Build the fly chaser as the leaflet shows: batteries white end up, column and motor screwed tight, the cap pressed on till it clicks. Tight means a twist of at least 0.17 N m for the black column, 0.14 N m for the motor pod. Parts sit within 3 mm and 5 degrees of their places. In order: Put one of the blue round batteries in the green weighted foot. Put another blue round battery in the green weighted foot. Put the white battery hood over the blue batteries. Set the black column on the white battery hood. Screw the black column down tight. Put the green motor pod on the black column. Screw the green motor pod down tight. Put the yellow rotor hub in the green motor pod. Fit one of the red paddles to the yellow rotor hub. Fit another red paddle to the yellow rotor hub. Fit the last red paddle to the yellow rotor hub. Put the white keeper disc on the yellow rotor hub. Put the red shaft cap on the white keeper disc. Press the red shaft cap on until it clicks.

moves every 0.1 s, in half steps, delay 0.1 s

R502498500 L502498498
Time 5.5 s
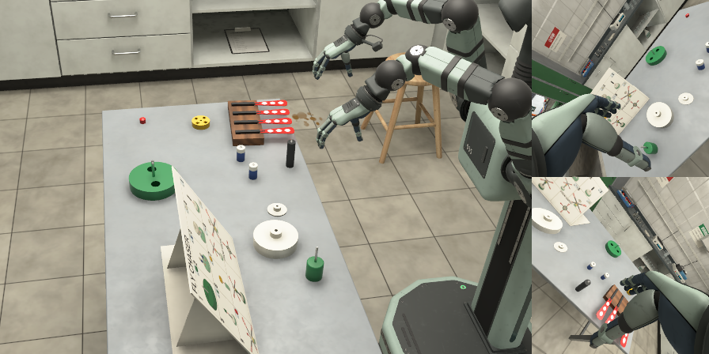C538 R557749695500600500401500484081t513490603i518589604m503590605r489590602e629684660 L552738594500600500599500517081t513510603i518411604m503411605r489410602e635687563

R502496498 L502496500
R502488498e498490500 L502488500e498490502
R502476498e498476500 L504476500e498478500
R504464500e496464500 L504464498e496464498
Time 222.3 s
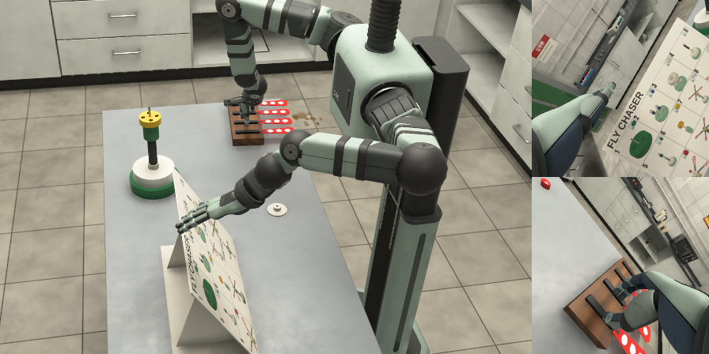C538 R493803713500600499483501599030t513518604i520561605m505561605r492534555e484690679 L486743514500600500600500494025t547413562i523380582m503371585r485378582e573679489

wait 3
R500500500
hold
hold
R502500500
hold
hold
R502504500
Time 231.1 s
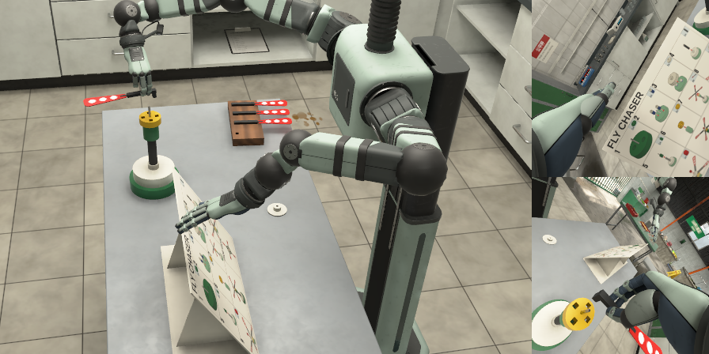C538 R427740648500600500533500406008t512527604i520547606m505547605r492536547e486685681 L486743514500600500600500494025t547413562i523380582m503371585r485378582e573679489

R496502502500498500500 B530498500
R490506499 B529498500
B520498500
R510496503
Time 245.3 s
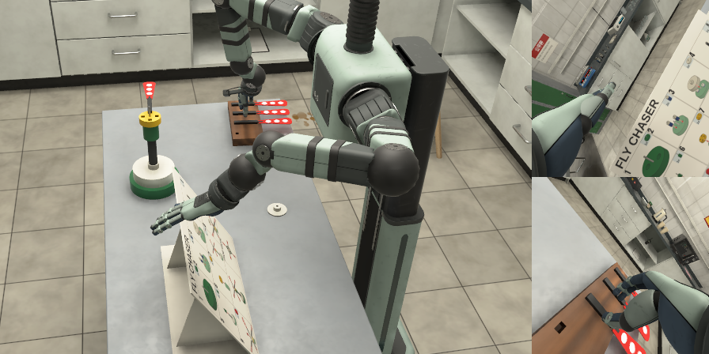C538 R491803726500600500483500599031t513518605i520561605m506561605r492534555e479690696 L473743513500600500600500494025t547413562i523380582m503371585r485378582e561679488

hold
R502504500
R500508502
R500518502
R498524504
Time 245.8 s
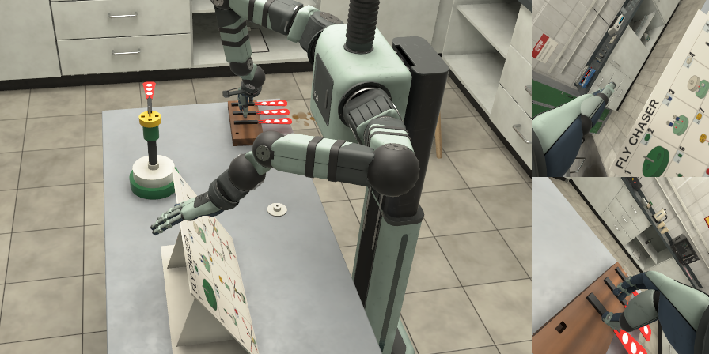C538 R491804727500600500483500599031t513518605i520561605m506561605r492534555e479691696 L473743513500600500600500494025t547413562i523380582m503371585r485378582e561679488

R500528504
R500528502
R502524502
R500520500
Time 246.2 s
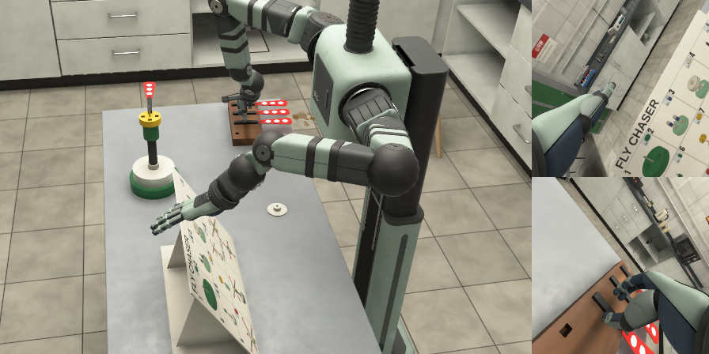C538 R491809727500600500483500599031t513518605i520561605m506561605r492534555e478696696 L473743513500600500600500494025t547413562i523380582m503371585r485378582e561679488

R502514500
R502508500
R502504500
hold
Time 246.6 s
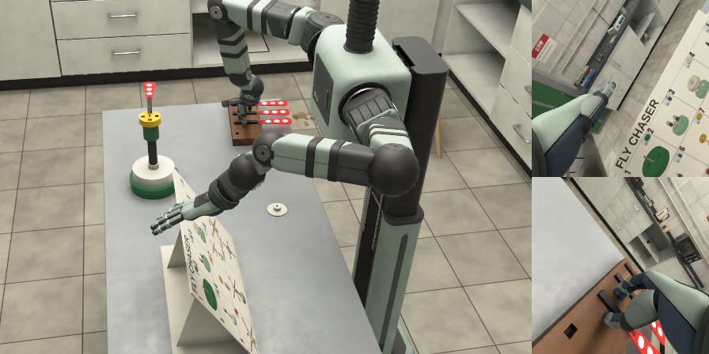C538 R490813727500600499483501599031t513518605i520561605m506561605r492534555e478700696 L473743513500600500600500494025t547413562i523380582m503371585r485378582e561679488

R502500500500498500500
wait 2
Rt500503500i500498500m500499500
Rt500506500i500495500m500495500
hold
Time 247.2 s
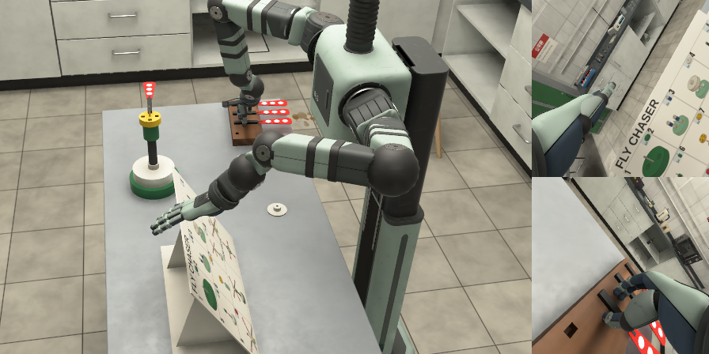C538 R490813727500600500482500598029t513519605i520560605m506560605r492534555e478700696 L473743513500600500600500494025t547413562i523380582m503371585r485378582e561679488

Rt500506500i500495500m500495500
Rt500506500i500495500m500495500
Ri500495500m500495500
Rt500506499i500495500m500495500
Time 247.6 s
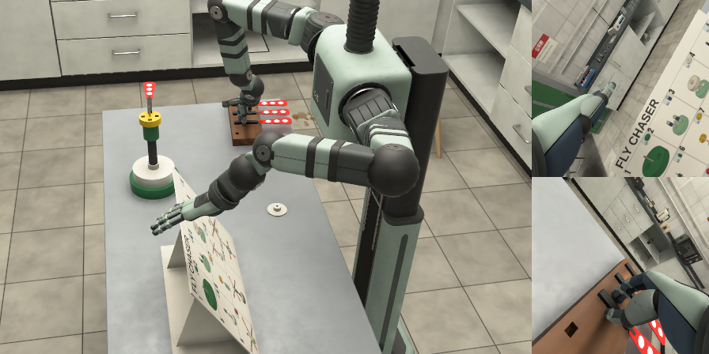C538 R490813727500600500482500598019t513524605i520555605m506555605r492534555e478700696 L473743513500600500600500494025t547413562i523380582m503371585r485378582e561679488

Rt500507499i500495500m500495500
Ri500495500m500495500
Rt500500499i500494500m500499500
Rt500504499i499498499m500499499
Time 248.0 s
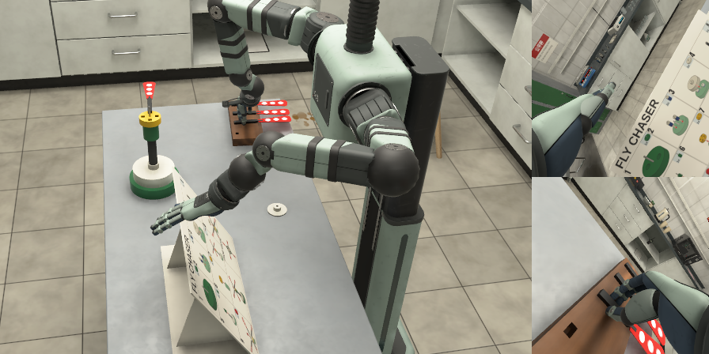C538 R491812727500600500482500598009t513528605i520549606m506549606r492534555e478700696 L473743513500600500600500494025t547413562i523380582m503371585r485378582e561679488

Rt501509497i499497498m499497498r500500499
Rt501514495i499496497m499495497r500500497
Rt501513496
Ri499495498m500495498
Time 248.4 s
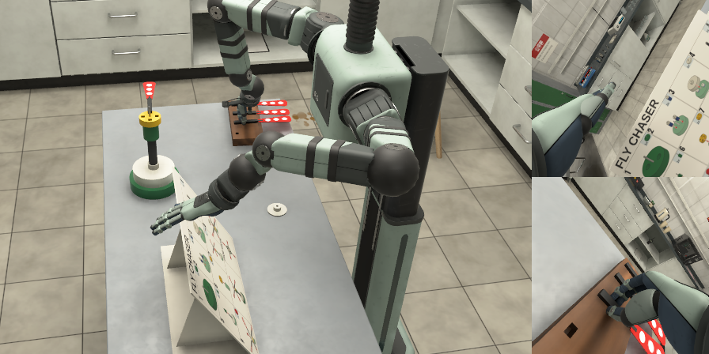C538 R490813727500600500482500598008t513529604i520549605m505549605r492534553e478700696 L473743513500600500600500494025t547413562i523380582m503371585r485378582e561679488

R502496502r500500498
R502492502r500500498
R502484500
R502474500r500500498
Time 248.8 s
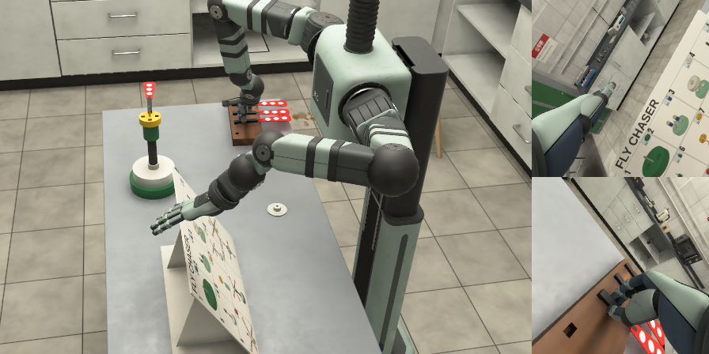C538 R490812727500600500482501598008t513529604i520549605m505549605r492534551e478699696 L473743513500600500600500494025t547413562i523380582m503371585r485378582e561679488

R500464500
R496458498500496500500
R489450491500488500500t501511497r500501498
R477446484500476500500
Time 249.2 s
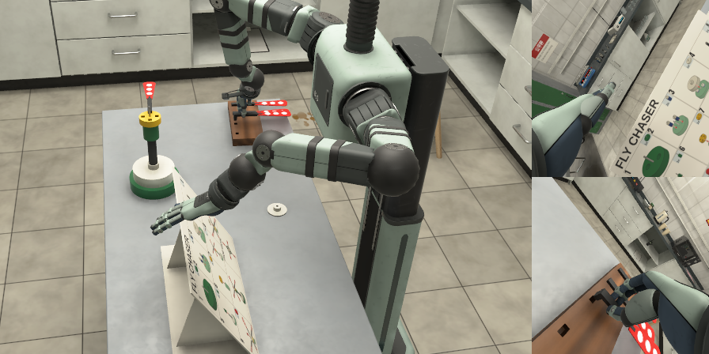C538 R490804727500600500480500598008t513529604i520549605m505549605r492534549e478692696 L473743513500600500600500494025t547413562i523380582m503371585r485378582e561679488

R464442475500462500500
R453438468500450500500
R442434458500438502500r500501499
R432430454500428502500
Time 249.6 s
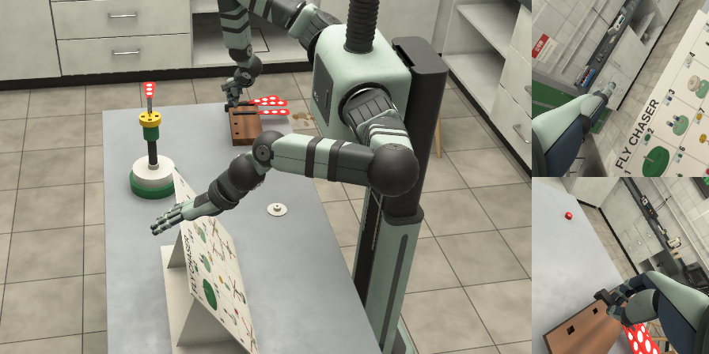C538 R481792721500600500452500588008t513529605i520549605m505549605r492535548e481679693 L473743513500600500600500494025t547413562i523380582m503371585r485378582e561679488

R430430451500424500500
R430430451498424500500
R428430451498424500500
R428430453500424502500
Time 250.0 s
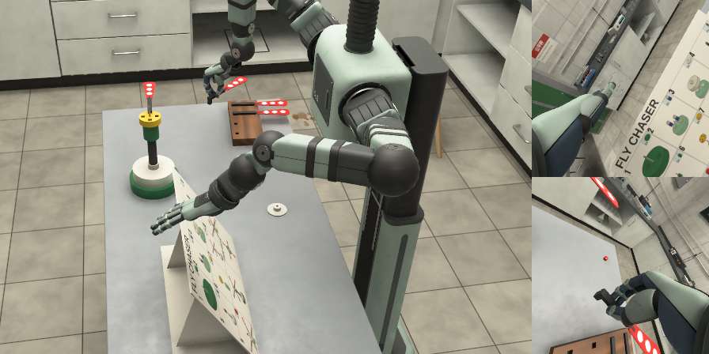C538 R467777710500600500414500551008t513529605i520549605m505549605r492536547e490662694 L473743513500600500600500494025t547413562i523380582m503371585r485378582e561679488

R428430453500424502500
R430430451500424500500
R430430451500424500500
R430430451498424500500
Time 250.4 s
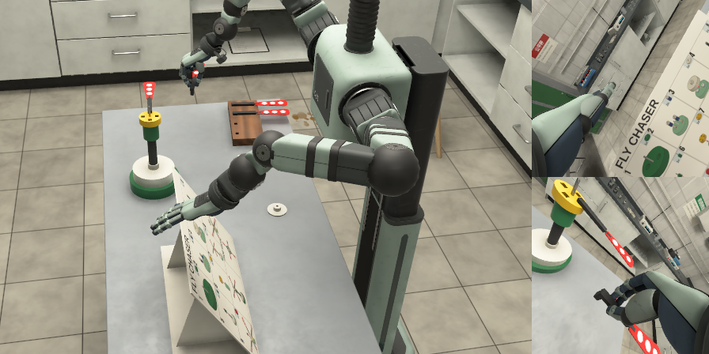C538 R451762700500600500400500499008t513529605i520549605m505549605r492536547e499652692 L473743513500600500600500494025t547413562i523380582m503371585r485378582e561679488

R430430451498426500500
R432432452500426502500
R434440448500426502500
R439450442498424500500
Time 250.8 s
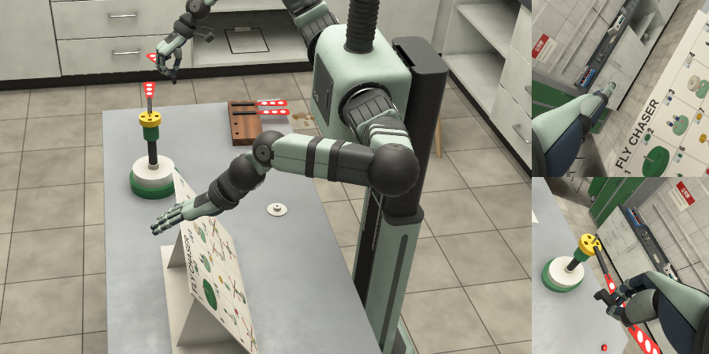C538 R436748690499600501415500447008t513529605i520549605m505549605r492536547e500649690 L473743513500600500600500494025t547413562i523380582m503371585r485378582e561679488

R446464433498426498500
R453476425500426500500
R460492416500426500500
R468504411498426500500
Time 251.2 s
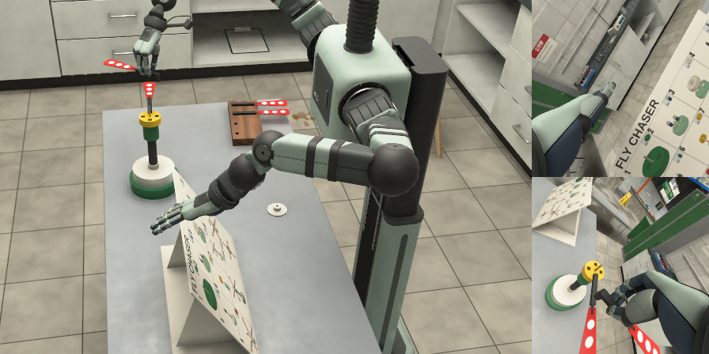C538 R425741675500600501454501411008t513529605i520549605m505549605r492536547e492656689 L473743513500600500600500494025t547413562i523380582m503371585r485378582e561679488

R473516405498428500500
R476522407500432502500
R481524420500442502500
R486524436498454502500
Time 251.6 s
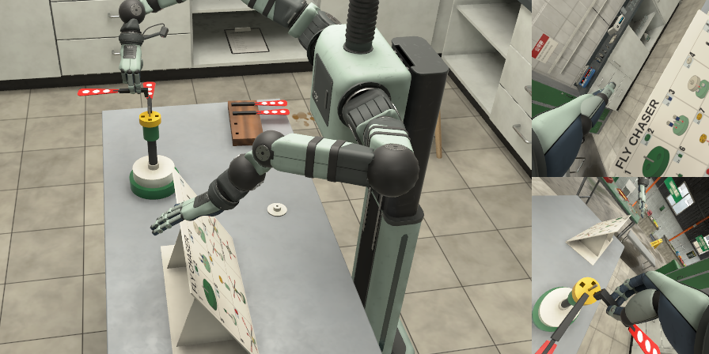C538 R419744657500600500499500400008t513529605i520549605m505549605r492536547e480672684 L473743513500600500600500494025t547413562i523380582m503371585r485378582e561679488

R492524459498470500500
R498524478500482500500
R501520490
R502516496
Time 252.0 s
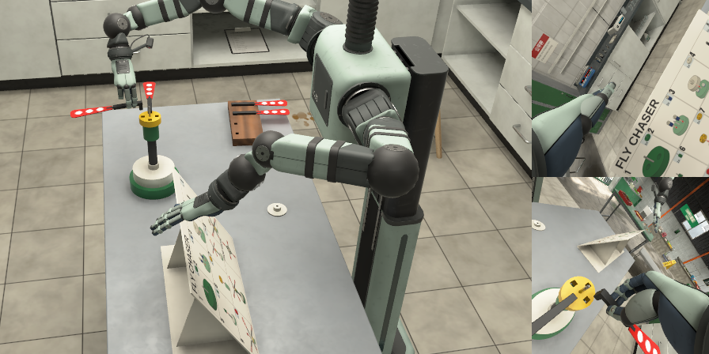C538 R417750647500600500524500403008t513529605i520549605m505549605r492536547e474686680 L473743513500600500600500494025t547413562i523380582m503371585r485378582e561679488

R504512498
R504508500
hold
hold
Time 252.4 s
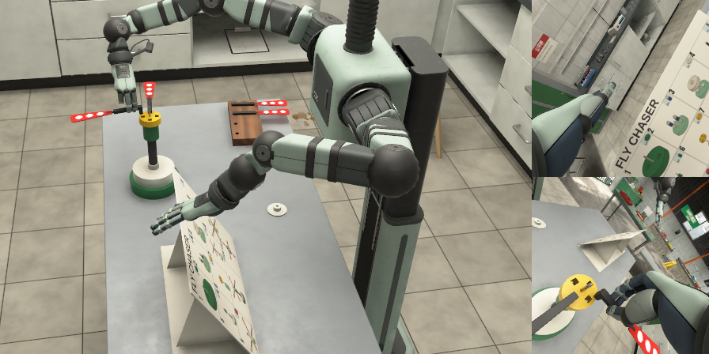C538 R417753647500600500524500403008t513529605i520549605m505549605r492536547e473688680 L473743513500600500600500494025t547413562i523380582m503371585r485378582e561679488

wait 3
R506498503
hold
R506498501
hold
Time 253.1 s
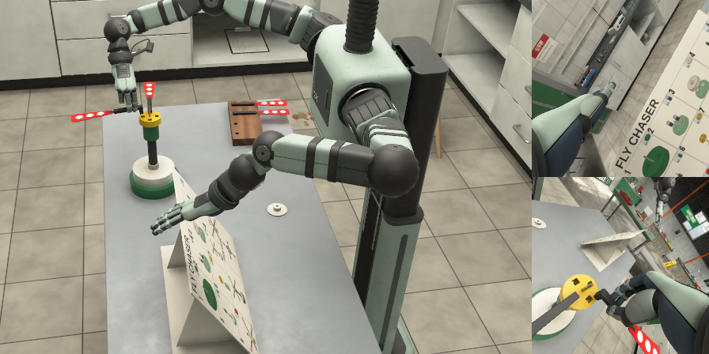C538 R417753647500600500524500403008t513529605i520549605m505549605r492536547e473687680 L473743513500600500600500494025t547413562i523380582m503371585r485378582e561679488

hold
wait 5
R504496504498502502500
R505494507496504504500
R507490511495510506500
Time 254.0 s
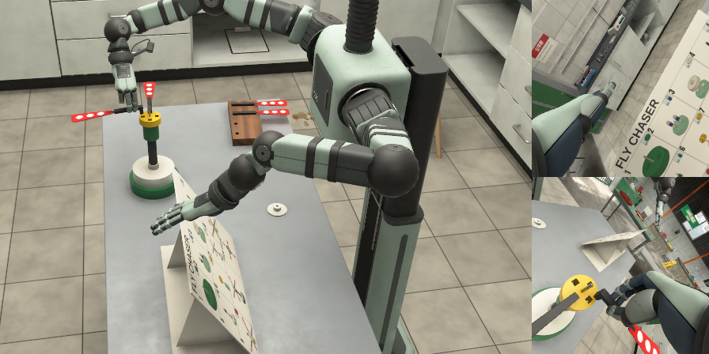C538 R417752647500600500524500403008t513529605i520549605m505549605r492536547e473687680 L473743513500600500600500494025t547413562i523380582m503371585r485378582e561679488

R509490513493514507500
R509492513493512507500
R507498511495510506500
R506504505
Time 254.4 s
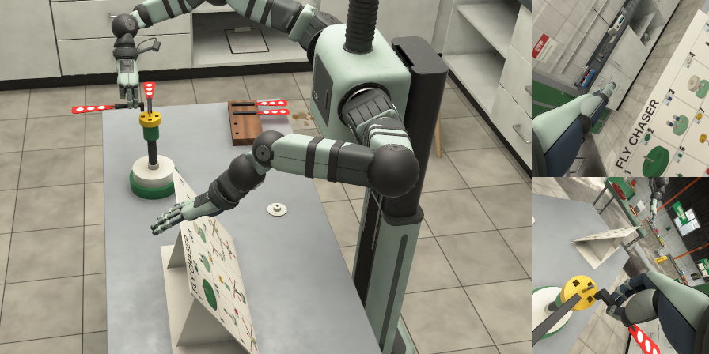C538 R418751649495600496516497401008t513529605i520549605m505549605r492536547e475680681 L473743513500600500600500494025t547413562i523380582m503371585r485378582e561679488

R504508500498502500500
R502510500
R502506502
hold
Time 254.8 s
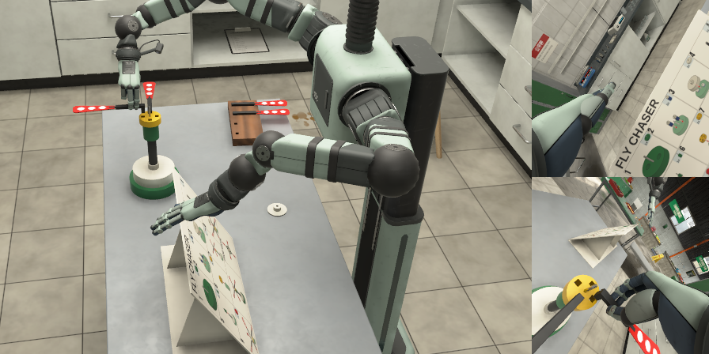C538 R418752650494600494513495401008t513529605i520549605m505549605r492536547e475680682 L473743512500600500600500494025t547413562i523380582m503371585r485378582e561679488

hold
hold
R504500500
hold
hold
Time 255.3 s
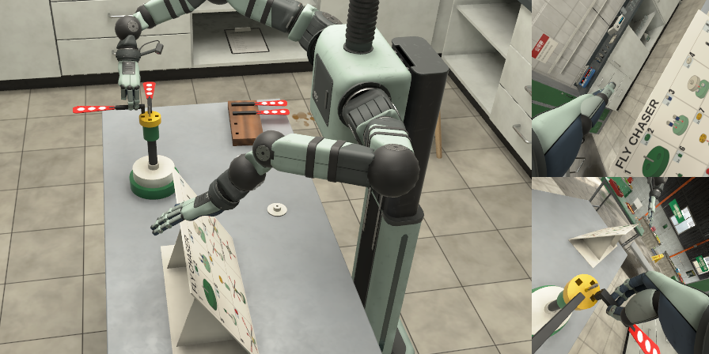C538 R418753650494600494513495401008t513529605i520549605m505549605r492536547e475680682 L473743513500600500600500494025t547413562i523380582m503371585r485378582e561679488

hold
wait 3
R502500500
R502502500502502502500
R502504500
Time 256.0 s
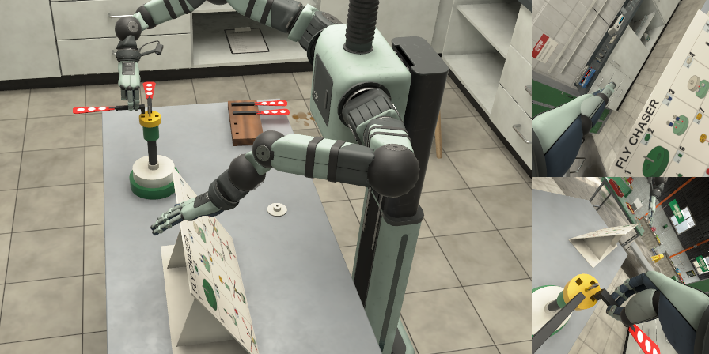C538 R418753650494600495513495401008t513529605i520549605m505549605r492536547e475681682 L473743513500600500600500494025t547413562i523380582m503371585r485378582e561679488

R502504500
R502508500
R502510500
R504510500
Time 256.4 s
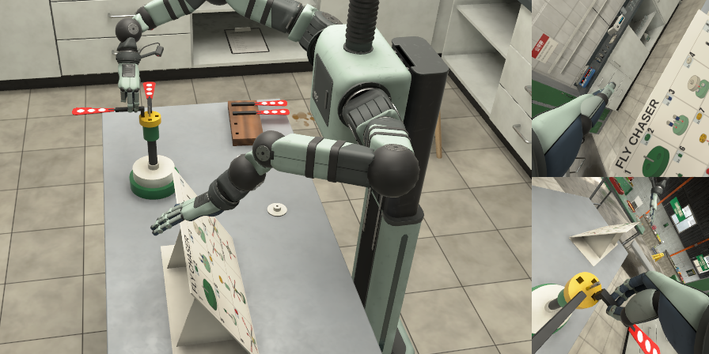C538 R417755650493600495513496401008t513529605i520549605m505549605r492536547e475680681 L473743513500600500600500494025t547413562i523380582m503371585r485378582e561679488

R504508500
R504506500
Rt500512496i499496499
hold
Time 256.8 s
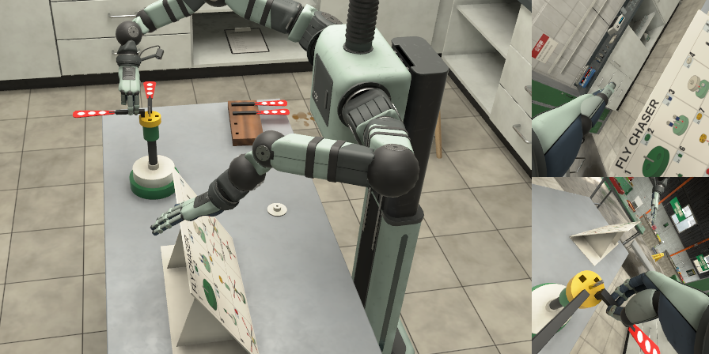C538 R418757650493600495513496401008t513529605i520549605m505549605r492536547e475682681 L473743513500600500600500494025t547413562i523380582m503371585r485378582e561679488

hold
hold
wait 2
R504502500
R504506500
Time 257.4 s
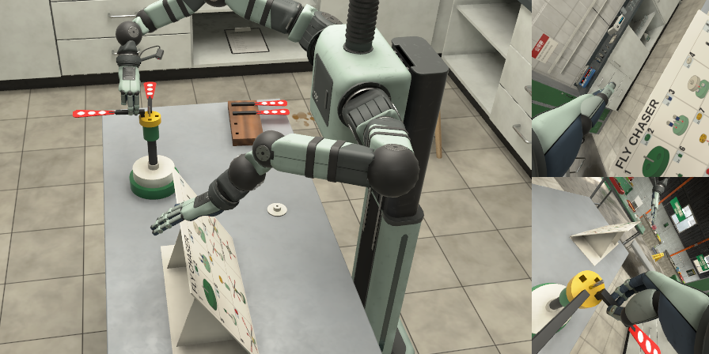C538 R417757650493600495513496401008t512529604i520550605m505550605r492536547e475682681 L473743513500600500600500494025t547413562i523380582m503371585r485378582e561679488

R504508500
R502508500
R502508500
R504506500
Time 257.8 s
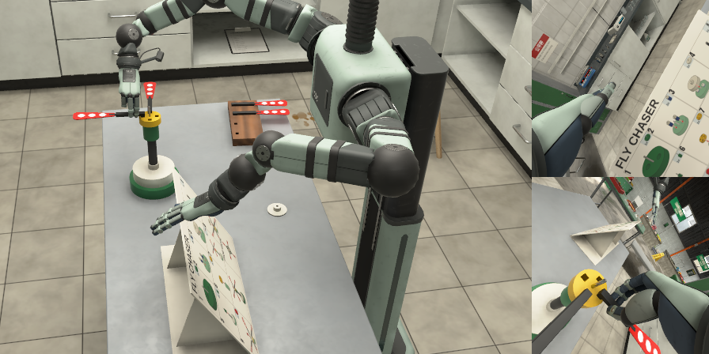C538 R417758649493600495513496401008t512529604i520550605m505550605r492536547e474683680 L473743513500600500600500494025t547413562i523380582m503371585r485378582e561679488

R504504500
hold
hold
hold
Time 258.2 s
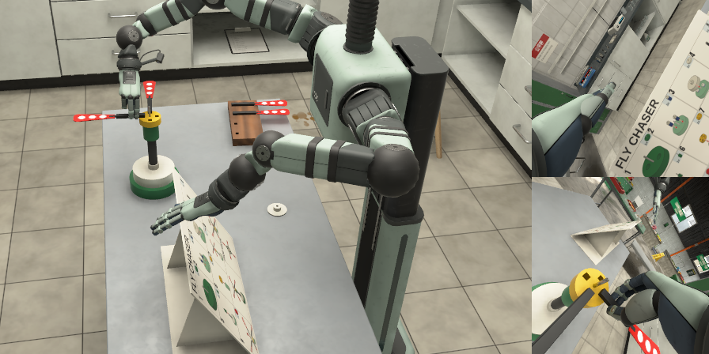C538 R418759649493600495513496401008t512529604i520550605m505550605r492536547e474683680 L473743513500600500600500494025t547413562i523380582m503371585r485378582e561679488

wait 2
R502498504500504500500
R503498506500512500500
R503498508500522500500
R505498511500532500500
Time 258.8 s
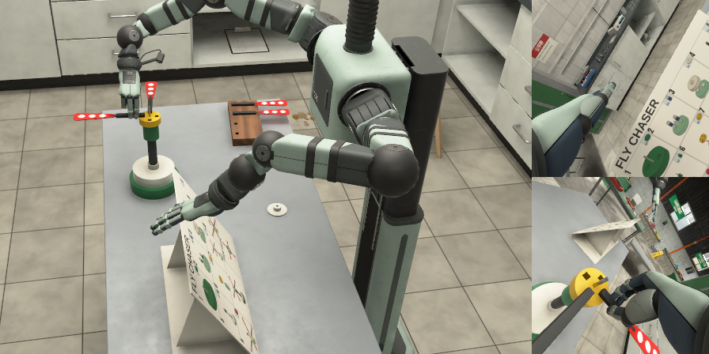C538 R417759650493600496509496400008t512529604i520550605m505550605r492536547e475682680 L473743513500600500600500494025t547413562i523380582m503371585r485378582e561679488

R507498517500544500500
R508498521500554500500
R512498523500560500500
R514498523502562500500t502511496m499494497
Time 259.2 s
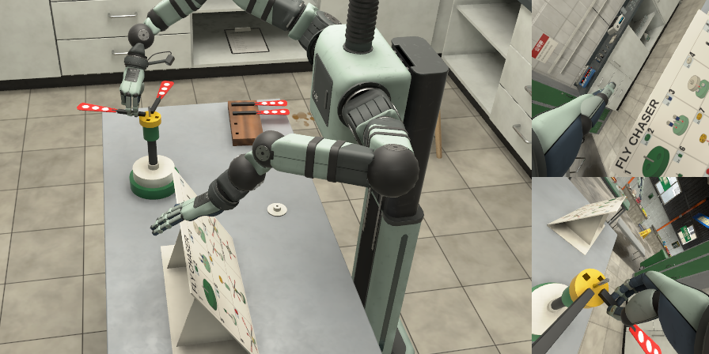C538 R418759653493600497479496402008t512529604i520550605m505550605r492536547e478672679 L473743513500600500600500494025t547413562i523380582m503371585r485378582e561679488

R518500522502564500500
R520500518500564500500
R523498516500564500500
R525500514500564498500
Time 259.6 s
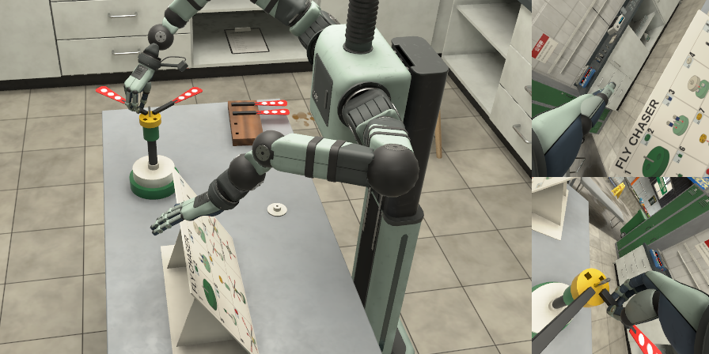C538 R420759658492600501438496422008t512529604i519550605m505549605r492536547e483662677 L473743513500600500600500494025t547413562i523380582m503371585r485378582e561679488

R525500510500562498500
R524500506500558500500
R520498502500548500500i499493498
R518498500500540500500
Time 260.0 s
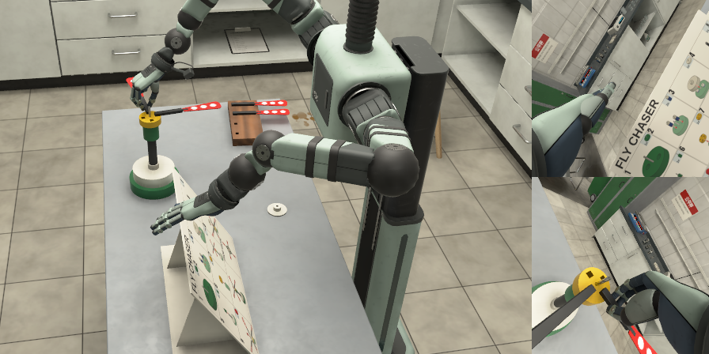C538 R425759661493600505410496456008t513530604i520550606m504549605r492536547e488655671 L473743513500600500600500494025t547413562i523380582m503371585r485378582e561679488

R512500499500526498500
R508500497500516498500
Rt499510497
hold
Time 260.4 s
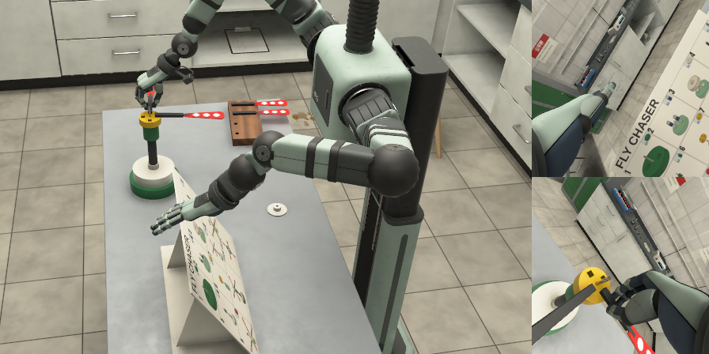C538 R427759661495600506403496477008t513530604i519550606m504549605r492536547e489652665 L473743513500600500600500494025t547413562i523380582m503371585r485378582e561679488

R502500498498500500500
hold
hold
Rt500505498i500497499m500498499
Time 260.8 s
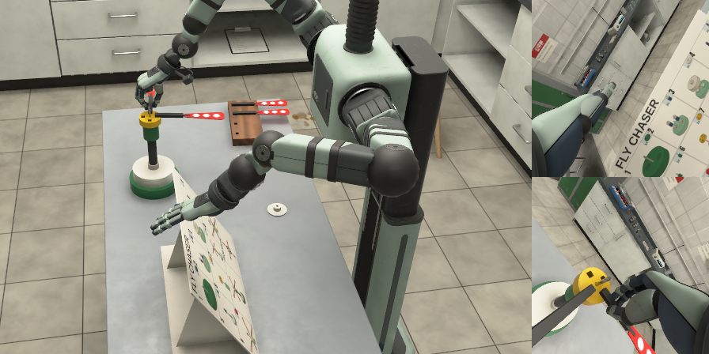C538 R427759661495600506403496478008t513529604i519550606m504549605r492536547e489652665 L473743513500600500600500494025t547413562i523380582m503371585r485378582e561679488

Rt501500500i500500501m500499500
R504498496t500499500i500501500m500501500
hold
Rt500499500i500501499m500502500
Ri500501500
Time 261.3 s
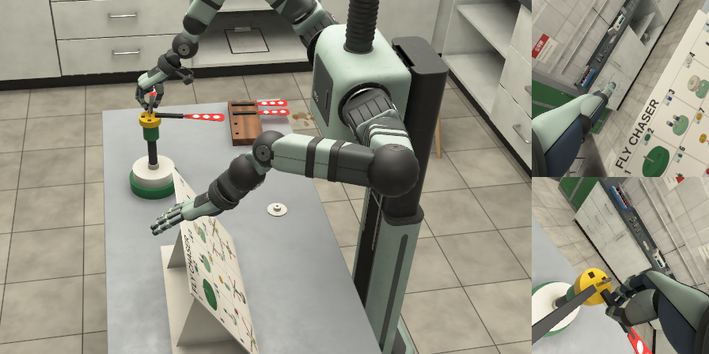C538 R428759661495600506403496478011t513527605i519552606m504550605r492536547e489652665 L473743513500600500600500494025t547413562i523380582m503371585r485378582e561679488

Rt500495500i500506500m500505500
Rt500492500i500508500m500508500r500499504
Rt500492500i500508499m500509500r500498505
Rm501506500r500498507
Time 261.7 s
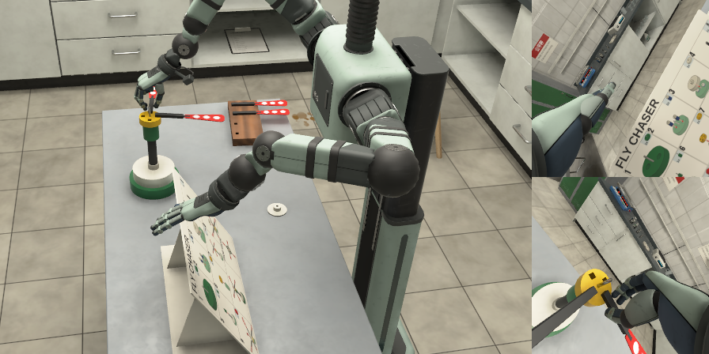C538 R428759661495600506403496478019t513523605i520556606m505554605r492535548e489652665 L473743512500600500600500494025t547413562i523380582m503371585r485378582e561679488

Ri500502500
Rr500500503
Rr500500502
R502498502
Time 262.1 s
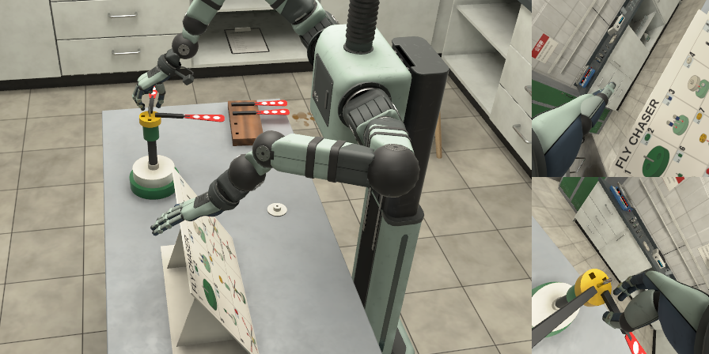C538 R427759661495600506403496478030t513518604i520561606m505560605r492534555e489652665 L473743512500600500600500494025t547413562i523380582m503371585r485378582e561679488

R502496502
R502492502
R502484502
R502472502
R504464504
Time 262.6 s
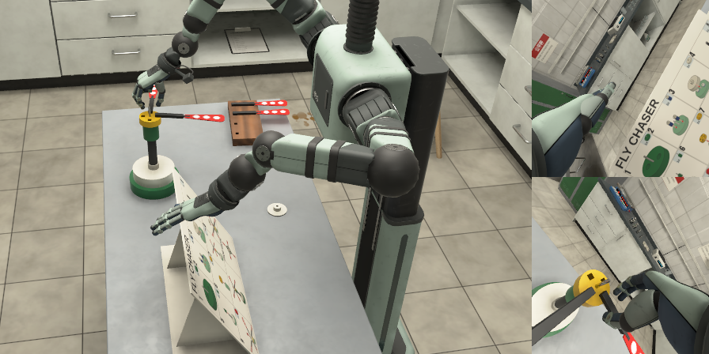C538 R427758661495600506403496478030t513518605i520561606m505560605r492533555e490651665 L473743512500600500600500494025t547413562i523380582m503371585r485378582e561679488

R507460509500504500500
R516468520500510500500
R525482532498516500500
R536500547496524500500
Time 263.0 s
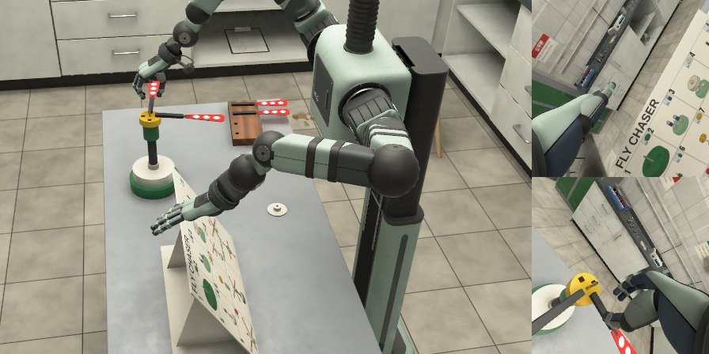C538 R429750663495600506402496481030t513518605i520561606m505560605r492533555e496646665 L473743512500600500600500494025t547413562i523380582m503371585r485378582e561679488

R546516563496532498500
R556530571496538498500
R561538578496542498500
R563540580496544498500
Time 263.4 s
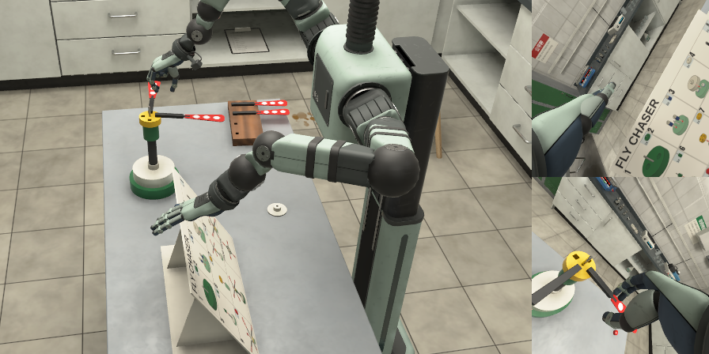C538 R438753674497600504400497502030t513518605i520561606m505560605r492533555e498645669 L473743512500600500600500494025t547413562i523380582m503371585r485378582e561679488

R563542580496544498500
R563544580498544500500
R563546580498544500500
R561548578498544498500
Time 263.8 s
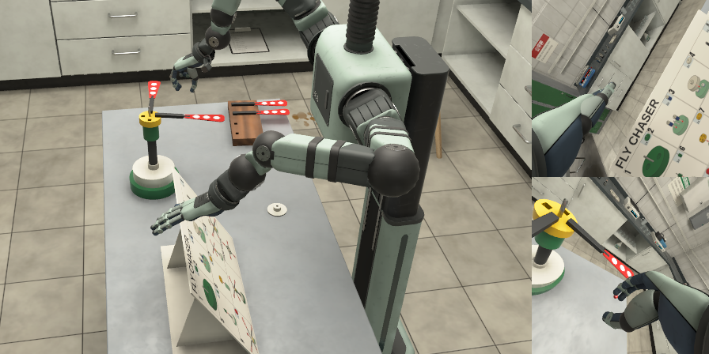C538 R450762691499600502406498534030t513518605i520561606m505560605r492533555e495648675 L473743512500600500600500494025t547413562i523380582m503371585r485378582e561679488

R559550576498544498500
R560552574498544500500e472546540
R560554574500544500500
R560558574500544500500
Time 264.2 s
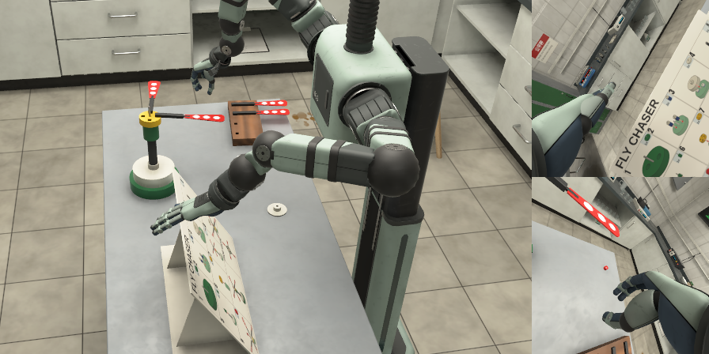C538 R462772706500600500421500561030t513518605i520561606m505560605r492533555e490656683 L473743512500600500600500494025t547413562i523380582m503371585r485378582e561679488

R558560574500544500500
R556560571500542500500
R556562571502544500500
R556560567502542500500
